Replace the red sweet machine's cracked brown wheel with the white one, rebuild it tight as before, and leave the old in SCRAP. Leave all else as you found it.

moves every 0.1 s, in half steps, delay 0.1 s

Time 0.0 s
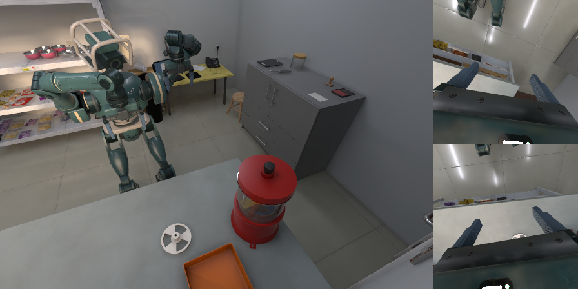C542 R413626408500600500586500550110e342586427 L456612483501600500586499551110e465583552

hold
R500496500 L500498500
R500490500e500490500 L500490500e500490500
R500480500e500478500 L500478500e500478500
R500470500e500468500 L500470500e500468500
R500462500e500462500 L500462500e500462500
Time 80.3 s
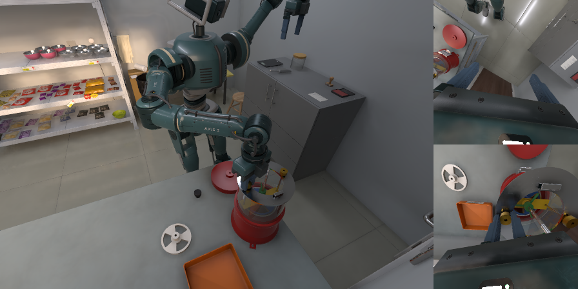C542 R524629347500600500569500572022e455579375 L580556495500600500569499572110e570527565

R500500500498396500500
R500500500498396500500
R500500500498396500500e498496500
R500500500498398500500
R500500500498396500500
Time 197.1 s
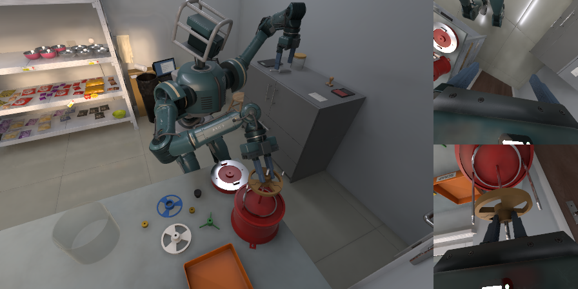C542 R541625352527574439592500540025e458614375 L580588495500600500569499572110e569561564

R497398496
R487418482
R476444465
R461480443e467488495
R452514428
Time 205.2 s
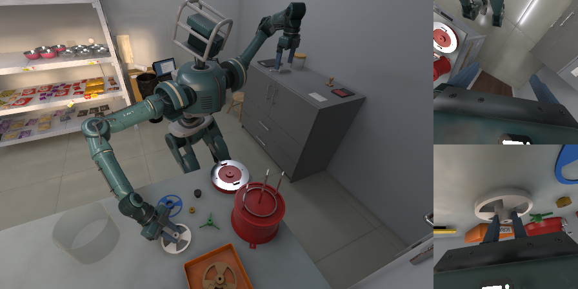C542 R465690334565574483525500597025e390615397 L580588495500600500569499572110e569560564

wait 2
R508482501500502500500
R519462503502506500500
R531440507502514502500
R544424511501518504500
R552414512501520504500
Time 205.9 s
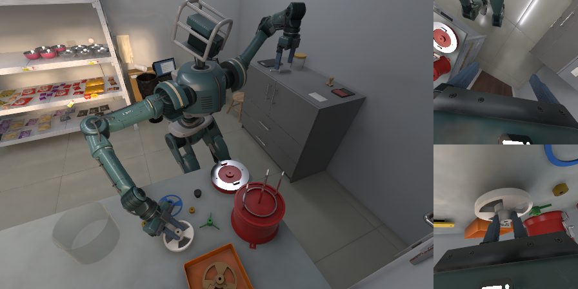C542 R469683335563575481530499595025e389614398 L580588495500600500569499572110e569560564

R556412511502522502500
R556412511502522502500
R554410512502522502500
R555412514502522502500
R555412514500522502500
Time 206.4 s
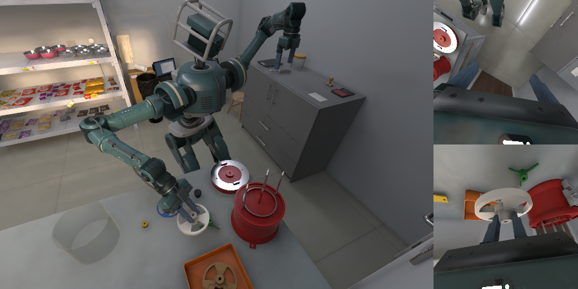C542 R484659338556577469548500588025e391614396 L580588495500600500569499572110e569560564

R556410511500522500500
R554412512500522500500
R554414512500524500500
R554414512500524500500
R557414513500524500500e590486456 Le498500500
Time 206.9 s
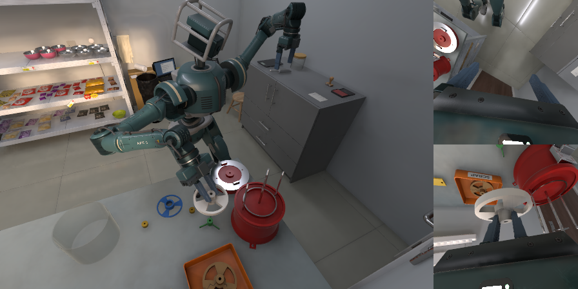C542 R499634342547578458566500575025e406618384 L580588495500600500569499572110e569560564

R559414515498524500500
R561416515498520498500
R565422516498518498500
R576438519498520498500
R587458523498522498500
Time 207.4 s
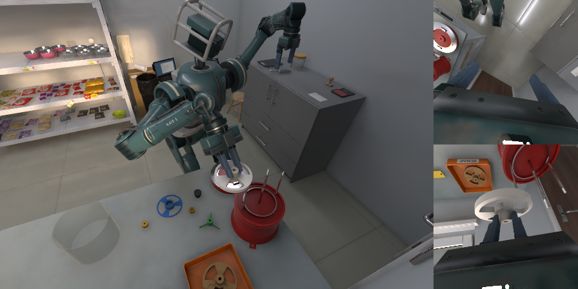C542 R515611346538577449580500560025e433611375 L580588495500600500569499572110e569560564

R593484524496522499500
R589504523495522497500
R568520518495518497500
R544528511498510498500
R521520505
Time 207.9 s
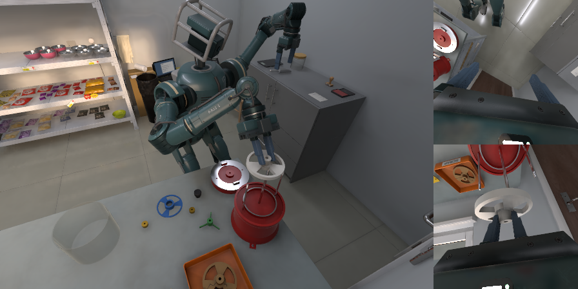C542 R538607352528575439591500542025e460605376 L580588495500600500569499572110e569560564

hold
R500500502500500498500
hold
hold
hold
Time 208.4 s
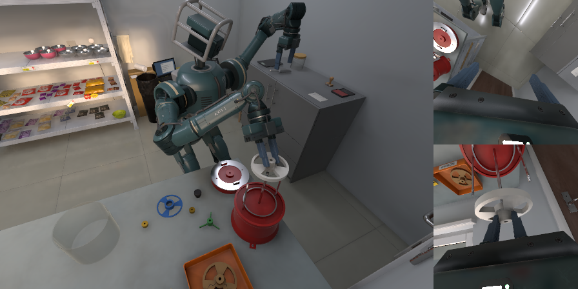C542 R541610352527574439592500540025e462607376 L580588495500600500569499572110e569560564

R498502498500500502500
R498506498
R498508500e494498499
R500508500
R500508500
R500510500
